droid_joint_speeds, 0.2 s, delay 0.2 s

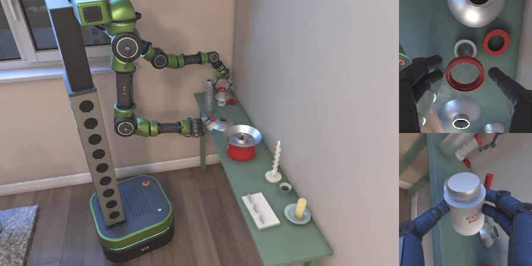R joints 13 -15 98 45 -77 -42, 489 -131 810, 77 59 -23, 47 -28 84, 39, tips 0 -28 144, 12 29 146, -12 28 146. L joints -4 39 48 21 -52 147, 748 141 830, 0 0 -100, 87 -50 0, 64, tips 0 41 146, 12 -40 147, -12 -40 147. Torso joints 633. Base. Camera -201 -1447 1806, 36 73 -58, 89 -45 -1

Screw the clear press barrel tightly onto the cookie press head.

[0.00, 0.00, 0.00, 0.00, 0.00, 0.00, 0.81, 0.000, 0.000, 0.000, 0.000, 0.000, 0.000, 0.000, 0.000, 0.000, -0.01, 0.00, 0.02, -0.06, -0.01, 0.02, 0.56, 0.000, -0.024, 0.000, 0.000, 0.027, 0.000, 0.000, 0.027, 0.000, 0.000, 0.000, 0.000, 0.00]
